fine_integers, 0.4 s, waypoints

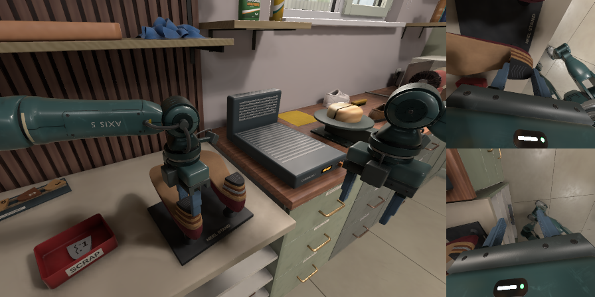R 416 -286 1010, -1 1 -100, -79 -61 0, 65. L 454 77 980, 0 0 -100, -78 -62 0, 45. Base. Head 0 30. Camera 119 0 1316, 87 0 -50, 0 -100 0
41559,-28593,101049,-28183,13826,164,6493,45407,7710,97986,28289,-13652,80,4541,0,0,0,10,5243

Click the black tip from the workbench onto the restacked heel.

41611,-28510,101038,-28187,13829,176,6493,45409,7788,98241,28241,-13740,-46,3714,-14,29,0,0,5241
